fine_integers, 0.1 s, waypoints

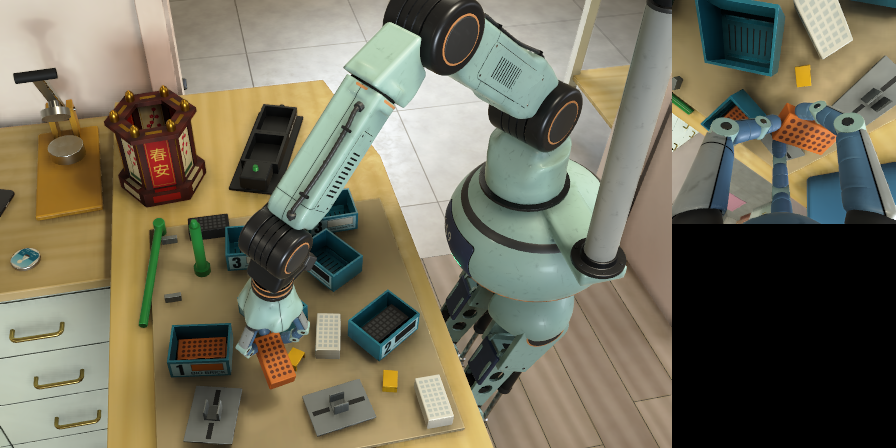R 495 244 111, 9 -14 -99, -23 96 -15, 29, tips 0 -13 142, 26 8 146, -26 8 146. Base. Camera 524 940 1046, -14 -70 -70, -98 19 1
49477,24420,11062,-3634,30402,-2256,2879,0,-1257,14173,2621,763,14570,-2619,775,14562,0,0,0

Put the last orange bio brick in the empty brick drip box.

48975,17111,14399,-6441,28919,-5449,1412,0,-1195,14116,678,448,13846,-688,471,13832,-60,51,9
